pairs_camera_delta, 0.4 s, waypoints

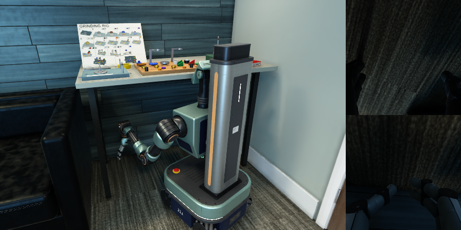R 197 200 1987, -11 80 59, -88 20 -44, 22, tips 0 -20 145, 12 19 147, -12 19 147. L -334 290 1627, 1 92 39, 77 -26 58, 126, tips 0 75 145, 12 -74 147, -12 -74 147. Base. Camera 1124, -1 -92 -39

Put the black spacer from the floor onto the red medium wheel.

R: position x=+135 y=+25 z=+87 rotation rx=-2.1 ry=+20.7 rz=+10.1 grip=+1 thumb thumb_x=+0 thumb_y=+0 thumb_z=+0 index index_x=+0 index_y=+0 index_z=+0 middle middle_x=+0 middle_y=+0 middle_z=+0 | L: position x=+0 y=+0 z=+0 | base forward=+0 left=+0 turn_left=+0.0
